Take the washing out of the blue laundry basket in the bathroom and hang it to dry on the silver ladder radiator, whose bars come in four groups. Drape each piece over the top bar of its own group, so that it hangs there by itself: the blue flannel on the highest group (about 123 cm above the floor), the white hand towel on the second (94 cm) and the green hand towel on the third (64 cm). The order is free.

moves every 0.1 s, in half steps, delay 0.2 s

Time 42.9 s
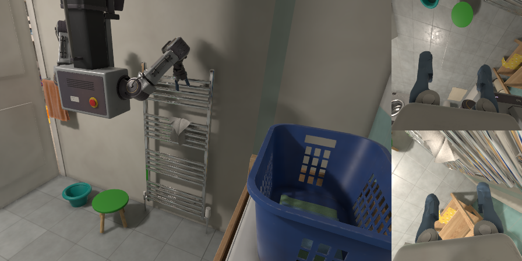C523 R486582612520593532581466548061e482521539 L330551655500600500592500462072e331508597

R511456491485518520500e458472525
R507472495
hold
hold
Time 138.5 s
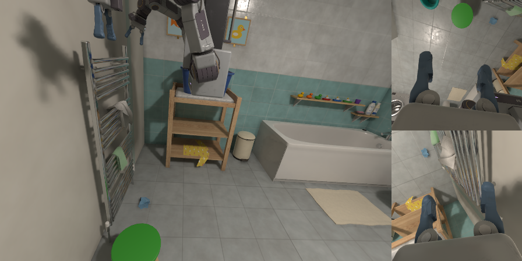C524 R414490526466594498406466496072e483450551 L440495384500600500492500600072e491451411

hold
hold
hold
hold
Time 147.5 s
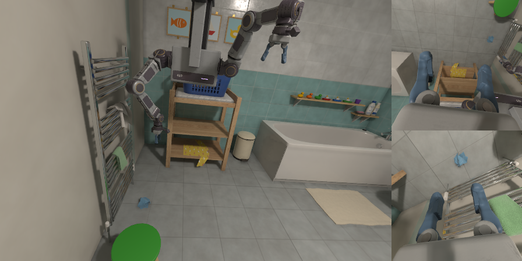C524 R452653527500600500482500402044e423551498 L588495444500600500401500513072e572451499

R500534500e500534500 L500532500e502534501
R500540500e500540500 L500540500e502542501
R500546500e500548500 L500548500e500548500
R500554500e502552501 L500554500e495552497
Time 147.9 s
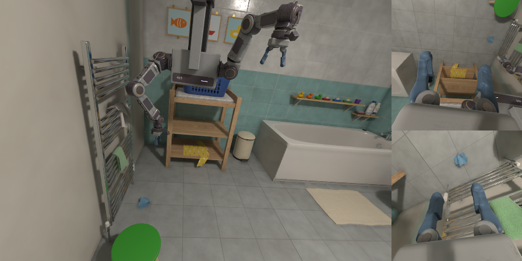C524 R452656527500600500482500402044e423555498 L588498444500600500401500513072e572455499

R500562500e505558503 L500562500e487552494
R500562500e505558503 L500562500e486552493
R500556500e502554501 L499556502e492552497
R500552500e500552500 L500554500e497552498
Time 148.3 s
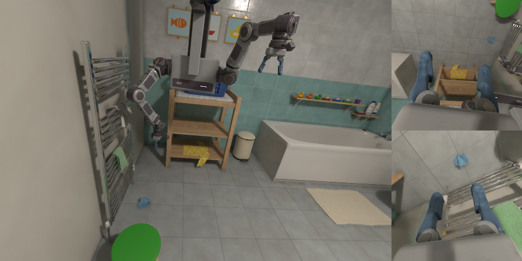C524 R452667527500600500482500402044e423564498 L588508444500600500401500513072e571464499

R500550500e500552500 L500552500e500552500
R500552500e500552500 L500552500e500552500
R500552500e500552500 L500550500e500552500
R500550500e500550500 L500548500e502550501
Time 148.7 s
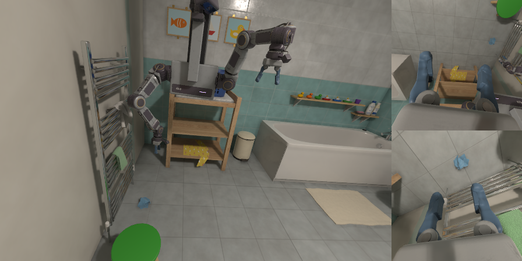C524 R452676527500600500482500402044e424573498 L588518444500600500401500513072e570473498

R500550500e500550500 L500550500e500550500
R500548500e498550499 L500550500e502550501
R500552500e500552500 L500552500e500552500
R500550500e500550500 L500550500e502552501
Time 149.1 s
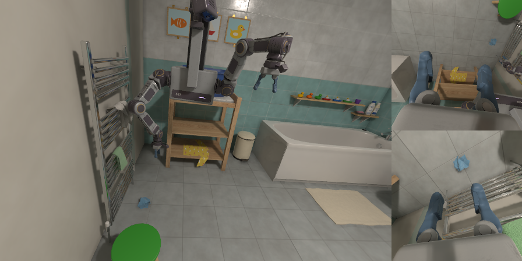C524 R452684527500600500482500402044e424582498 L588526444500600500401500513072e570482498

R500550500e500550500 L500550500e502550501
R500552500e500550500 L500552500e498550499
R500552500e500550500 L500552500e498550499
R500550500e500550500 L500550500e498550499
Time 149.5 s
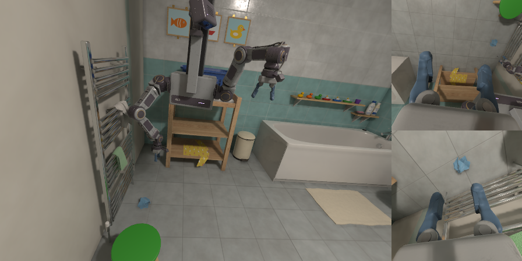C524 R452695527500600500482500402044e424591498 L588536444500600500401500513072e570491498

R500548500e500548500 L500548500e500550500
R500548500e500548500 L500548500e500548500
R500548500e500548500 L500548500e500548500
R500544500e498546499 L500546500e503548502
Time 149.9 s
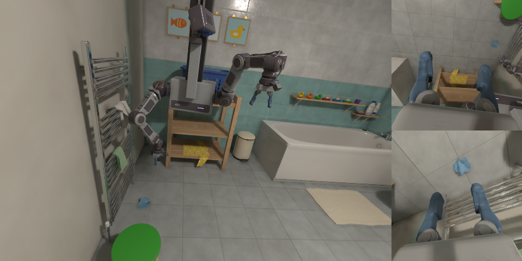C524 R452702527500600500482500402044e424600498 L588544444500600500401500513072e570500498

R500548500e500548500 L500548500e502550501
R500548500e500550500 L500548500e502550501
R500550500e500550500 L500550500e502550501
R500550500e500550500 L500550500e500550500
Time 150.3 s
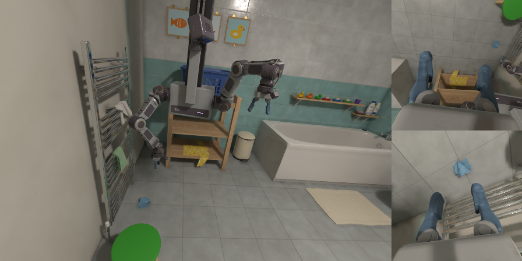C524 R452712527500600500482500402044e424609498 L588554444500600500401500513072e570508498

R500550500e500550500 L500550500e500550500
R500550500e500550500 L500550500e498550499
R500550500e500550500 L500552500e498550499
R500552500e500550500 L500552500e498550499
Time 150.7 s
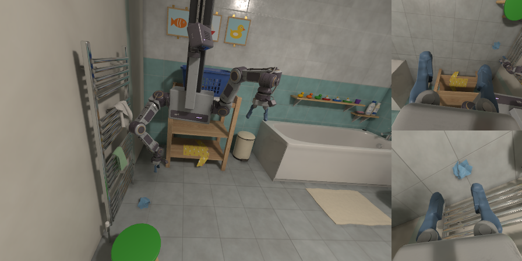C524 R452721527500600500482500402044e424618498 L588563444500600500401500513072e570517498

R500550500e500550500 L500550500e500550500
R500548500e500550500 L500548500e502550501
R500550500e500550500 L500548500e502550501
R500550500e500550500 L500550500e500550500
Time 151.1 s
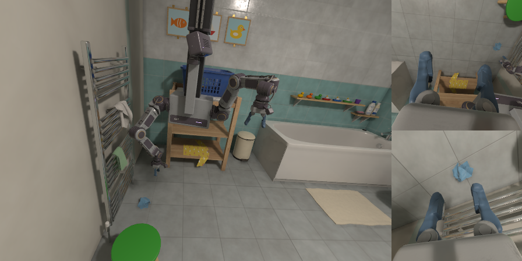C524 R452730527500600500482500402044e424627498 L588572444500600500401500513072e570526498

R500550500e500550500 L500550500e500550500
R500548500e500550500 L500550500e502550501
R500550500e498550499 L500550500e502550501
R500550500e498550499 L500550500e502550501
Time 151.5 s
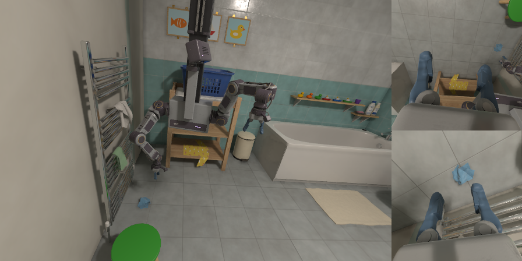C524 R452739527500600500482500402044e424635498 L588580444500600500401500513072e570535498

R500548500e498548499 L500546500e505550503
R500542500e497544498 L500542500e511550505
R500534500e495538497 L500534500e514546507
R500526500e497530498 L500526500e509534504
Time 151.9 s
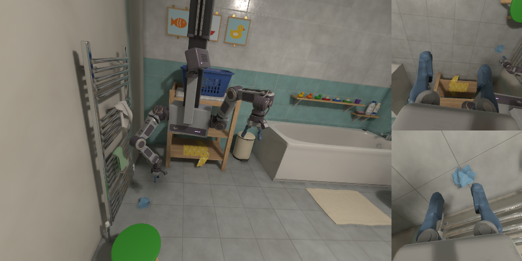C524 R452746527500600500482500402044e424644498 L588588444500600500401500513072e570544498

R500518500e498520499 L500518500e503522502
hold
hold
hold
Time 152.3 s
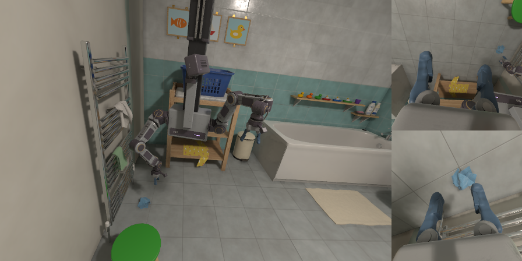C524 R452752527500600500482500402044e423650498 L588594444500600500401500513072e572551499

R500502500 L500502500
R500506500 L500506500e498506499
R500518500e500516500 L500516500e500516500
R500532500e500532500 L500532500e500532500
R500546500e502546501 L500546500e498544499
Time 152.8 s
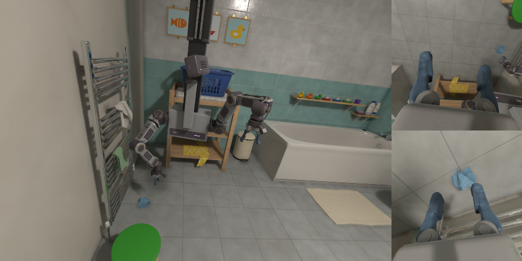C524 R452753527500600500482500402044e423650498 L588595444500600500401500513072e572551499

R499558502e503554502 L499558502e489550495
R499562502e505558503 L499564502e484552492
R500558500e503556502 L500560500e489552495
R500554500e502552501 L500554500e497552498
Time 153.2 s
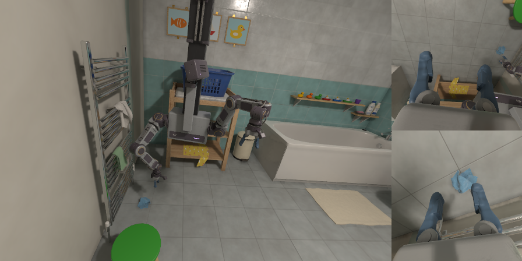C524 R452760527500600500482500402044e423657498 L588602444500600500401500513072e571558499

R501550498e500550500 L500550500e500550500
R500550500e500550500 L502550501e500550500
R500550500e500550500 L500552500e500550500
R500550500e500552500 L500550500e502550501
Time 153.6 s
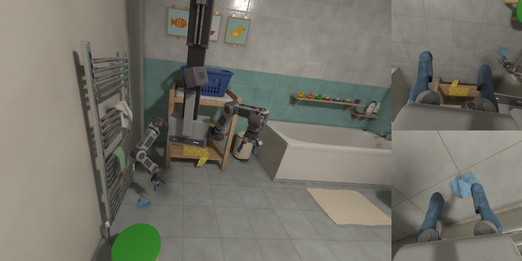C524 R452770527500600500482500402044e424667498 L588612444500600500401500513072e570567498

R500550500e500550500 L500548500e502550501
R500550500e500550500 L500548500e500550500
R500548500e500550500 L500548500e502550501
R500548500e500550500 L500550500e502550501
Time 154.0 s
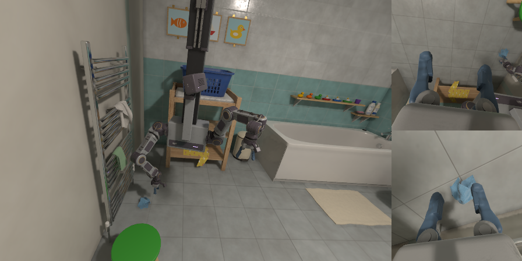C524 R452779527500600500482500402044e424676498 L588621444500600500401500513072e570576498

R500548500e498548499 L500548500e503550502
R500540500e495544497 L500540500e513550506
R500528500e495532497 L500528500e514538507
hold
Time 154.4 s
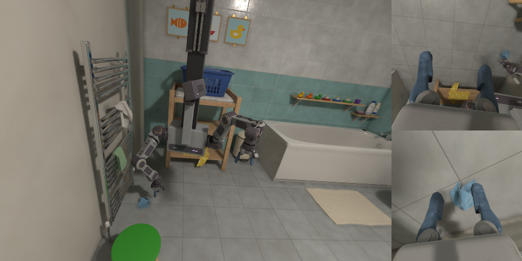C524 R452788527500600500482500402044e424685498 L588630444500600500401500513072e570585498

hold
hold
R493508500502508504500
R486516503504518508500
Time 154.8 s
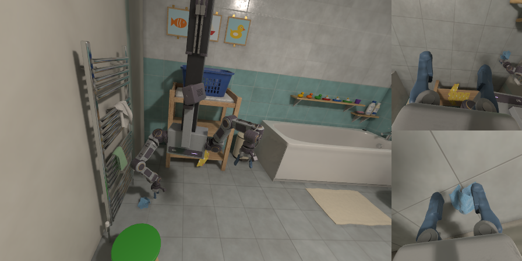C524 R452791527500600500482500402044e423689498 L588633444500600500401500513072e572590500

R477524506507528512500
R471528507507536514500
R467530506508540517500
R462532506508542517500
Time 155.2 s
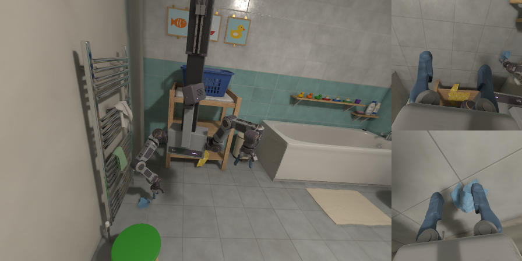C524 R450793527497600502473501404044e423690499 L588633444500600500401500513072e572589499

R449536507508540517500
R436538509506538516500
R420534511504528512500
R413528511503516507500
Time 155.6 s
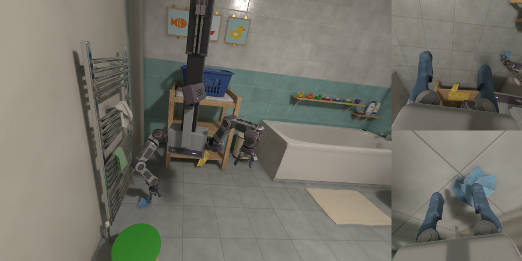C524 R443799528488599509450502413044e422694504 L588633444500600500401500513072e572589499

R425520507502506504500
R444514503
R473508501
hold
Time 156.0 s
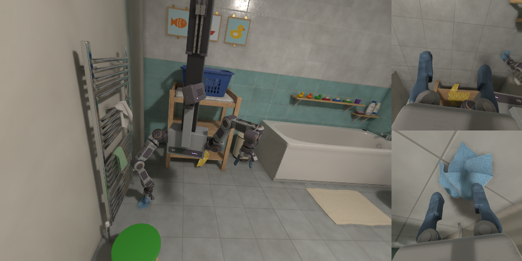C524 R429805530484598513439500421044e418695508 L588633444500600500401500513072e572589499

hold
R500500500
hold
R500500500498500499488
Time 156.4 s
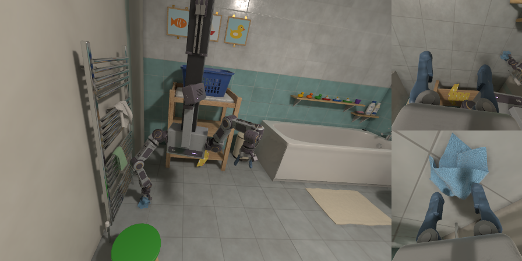C524 R425806530483598513439500421044e418695509 L588633444500600500401500513072e572589499

R506508502498496499500
R513516506498490496500
R521528512497480493500
R524536514494476491500
R520538514496478492500
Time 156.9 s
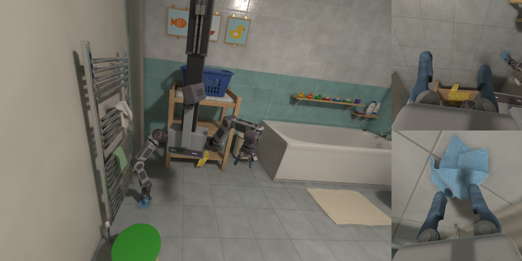C524 R426807531484598512441500419032e419696509 L588633444500600500401500513072e572589499

R514534512496484495500
R505530506
R501526503498496499500
R499524502
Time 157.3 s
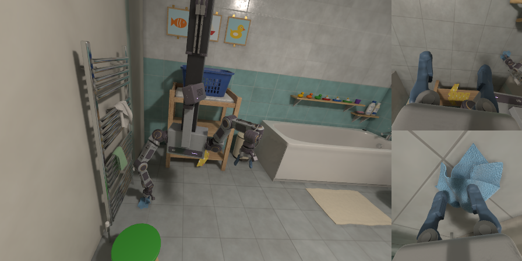C524 R430813533487599508452501412032e424701513 L588633444500600500401500513072e572589499

R499520502
R499514502
hold
hold
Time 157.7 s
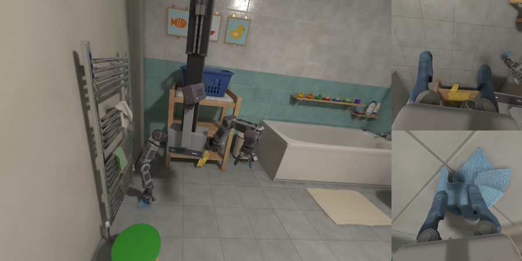C524 R430818533487599507454500411032e427704516 L588633444500600500401500513072e572589499

R500500500500500500468
hold
hold
R500500500
hold
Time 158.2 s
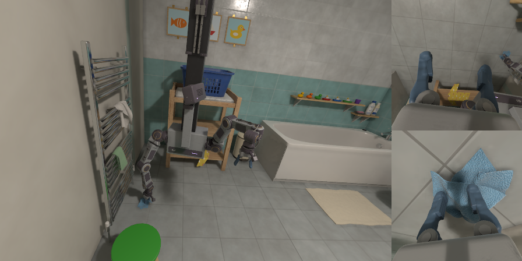C524 R430819533487599507454500411032e428705517 L588633444500600500401500513072e572589499

hold
hold
hold
hold
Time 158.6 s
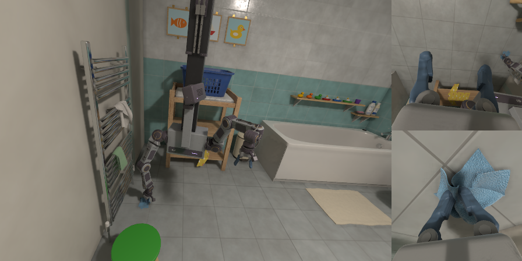C524 R430819533487599507454500411003e428705517 L588633444500600500401500513072e572589499

hold
hold
hold
R502490501
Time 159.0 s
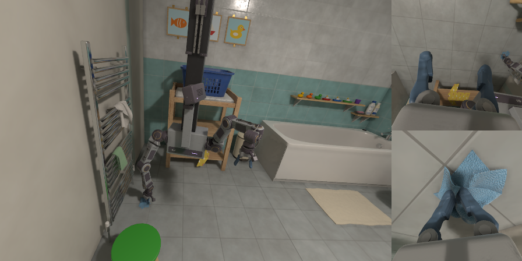C524 R430818533487599507454500411003e428705517 L588633444500600500401500513072e572589499

R504478501
R510458500
R514444497498498499500
R522434493499496497500
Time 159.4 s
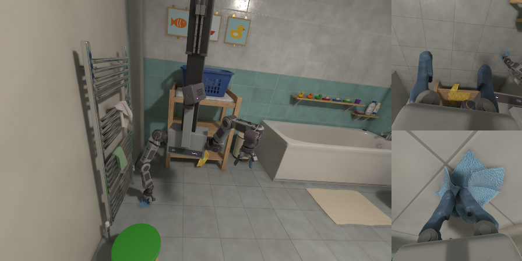C524 R430817534487599507454500411002e427704516 L588633444500600500401500513072e572589499

R530432489499490494500
R547432477497482491500
R561434467496474488500
R568438461496470485500
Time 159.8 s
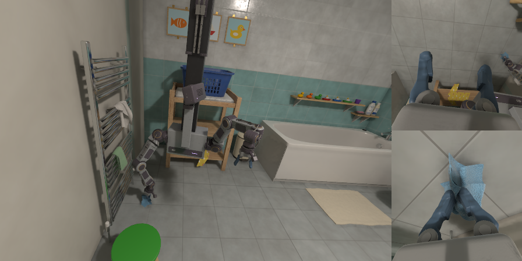C524 R433806533489599506456500410002e421697509 L588633444500600500401500513072e572589499

R566446463496470485500
R552458470495476487500
R535472480497484491500
R518486491
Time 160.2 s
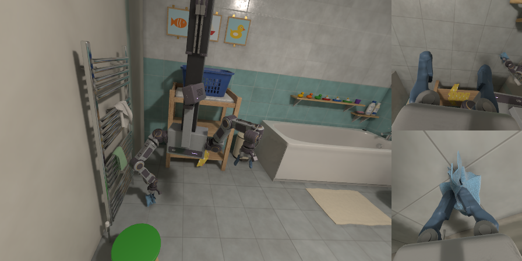C524 R444795527496600502471501404002e420689501 L588633444500600500401500513072e572589499

R508494496
hold
hold
hold
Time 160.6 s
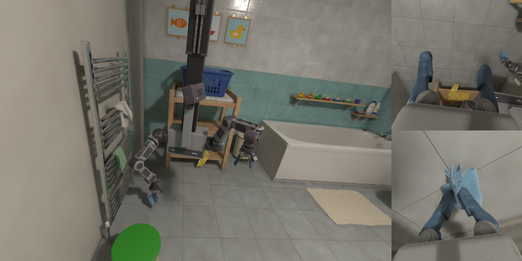C524 R449791524500600501478501402002e420687498 L588633444500600500401500513072e572589499

hold
R500498500 L500498500
R500494500e501494498 L500494500e502494501
R500486500e501486498 L500486500e500486500
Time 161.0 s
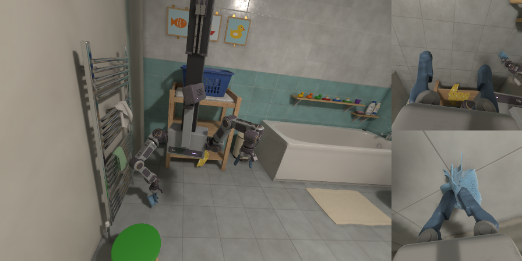C524 R449791524500600501478501402002e420687498 L588633444500600500401500513072e572589499

R500478500e502478501 L500478500e500478500
R500470500e502470501 L500470500e498470499
R500464500e502464501 L500462500e498462499
R500456500e502456501 L500454500e500454500
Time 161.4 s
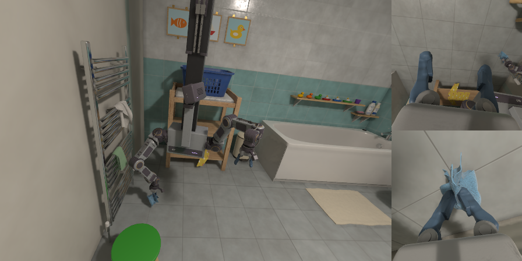C524 R449790524500600501478501402002e420685498 L588632444500600500401500513072e572588500

R500448500e500450500 L501448498e504450501
R500440500e497444498 L501442498e509448504
R500438500e495442497 L500438500e513450506
R500444500e497446498 L500442500e508450503
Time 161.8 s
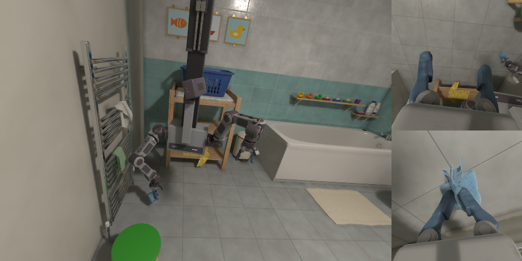C524 R449782524500600501478501402002e420678498 L588623444500600500401500513072e573580500

R500446500e498448499 L500446500e504450501
R500450500e500450500 L500450500e500450500
R500450500e500450500 L500450500e500450500
R500452500e502452501 L500452500e498450499
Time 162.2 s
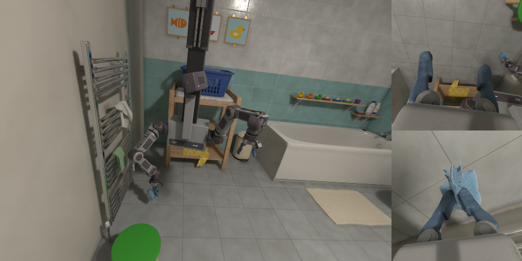C524 R449771524500600501478501402002e420668497 L588613444500600500401500513072e574571500

R500452500e502450501 L500450500e498450499
R500450500e500450500 L500450500e500448500
R500450500e500450500 L500450500e500450500
R500450500e500452500 L500452500e498450499
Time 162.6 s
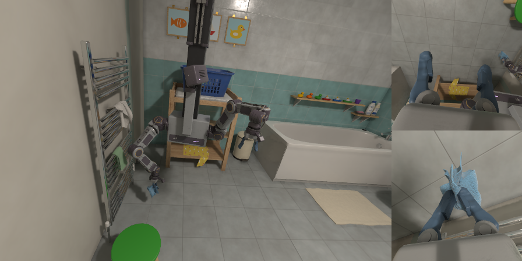C524 R449763524500600501478501402002e420659497 L588605444500600500401500513072e574562500

R500450500e500450500 L500450500e500450500
R500450500e500450500 L500450500e500450500
R500450500e500450500 L500450500e500450500
R500452500e500450500 L500450500e498450499
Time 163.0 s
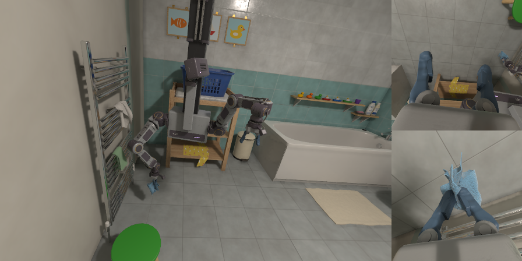C524 R449753524500600501478501402002e420650497 L588595444500600500401500513072e574553500

R500448500e500448500 L500448500e502448501
R500448500e500448500 L500448500e500448500
R500448500e500448500 L500450500e498448499
R500448500e500448500 L500448500e500448500
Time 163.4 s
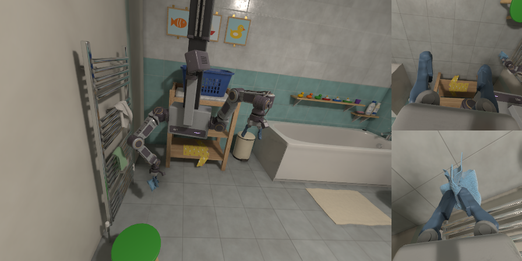C524 R449744524500600501478501402002e420641497 L588586444500600500401500513072e574544500

R500448500e500450500 L500448500e500448500
R500450500e500450500 L500448500e500448500
R500448500e500448500 L500448500e500448500
R500450500e500450500 L500450500e498448499
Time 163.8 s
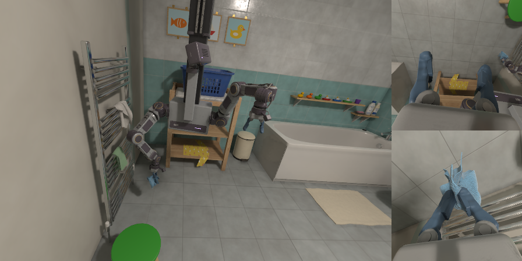C524 R449736524500600501478501402002e420632497 L588578444500600500401500513072e574535500

R500448500e500448500 L500448500e500450500
R500450500e500450500 L500450500e498450499
R500448500e500450500 L500448500e500450500
R500448500e500450500 L500450500e500450500
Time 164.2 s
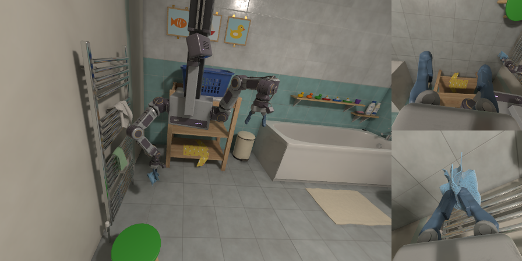C524 R449727524500600501478501402002e420623497 L588569444500600500401500513072e574526500

R500448500e500450500 L500448500e502450501
R500450500e500450500 L500450500e500450500
R500452500e502452501 L500450500e498450499
R500450500e502450501 L500450500e498450499
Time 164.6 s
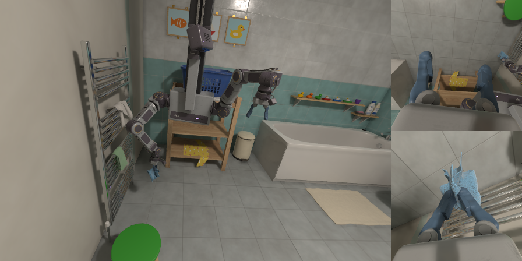C524 R449717524500600501478501402002e420614497 L588559444500600500401500513072e574517500

R500450500e500450500 L500450500e498448499
R500448500e500448500 L500448500e500448500
R500450500e500448500 L500448500e500448500
R500448500e500448500 L500448500e500448500
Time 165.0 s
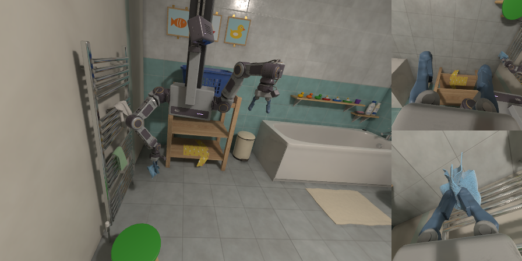C524 R449708524500600501478501402002e420605497 L588550444500600500401500513072e574508500

R500450500e500450500 L500450500e498448499
R500452500e502452501 L500454500e495450497
R500458500e503456502 L500458500e489450495
R500466500e505462503 L500466500e487454494
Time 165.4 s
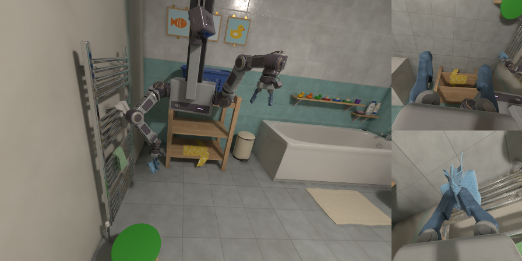C524 R449699524500600501478501402002e420596497 L588541444500600500401500513072e574499500

R500474500e503470502 L500474500e491466496
R500482500e502480501 L500482500e497478498
R500488500 L500490500
hold
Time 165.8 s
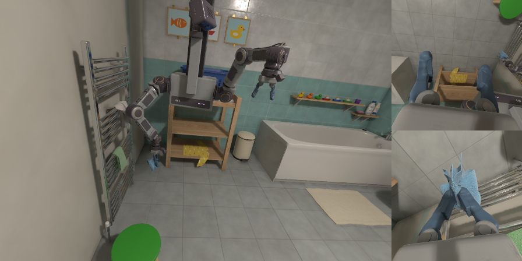C524 R449693524500600501478501403002e420589498 L588535444500600500401500513072e572491499

hold
hold
L500498500
hold
